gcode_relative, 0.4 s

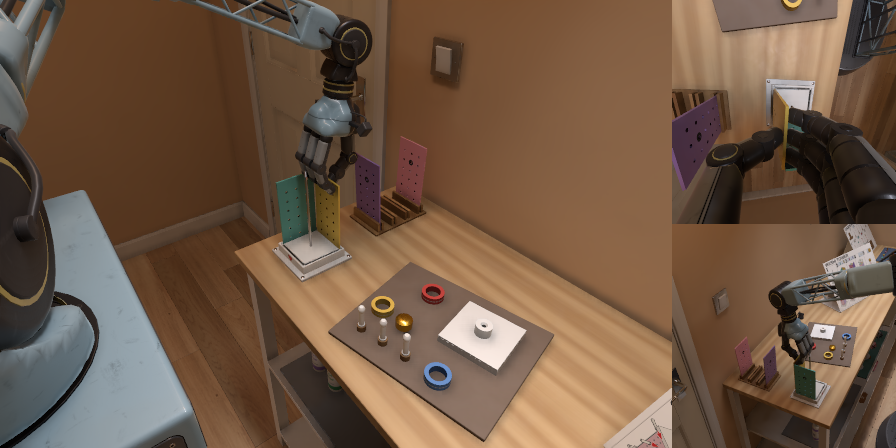R 618 394 1008, -18 0 -98, -98 0 18, 0, tips 0 -12 175, 30 10 178, 0 9 178, -30 9 177. Base. Camera 158 -308 1474, 46 68 -57, 81 -58 -3

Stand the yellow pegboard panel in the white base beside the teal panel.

G91 G1 X-0.6 Y0.2 Z-5.3
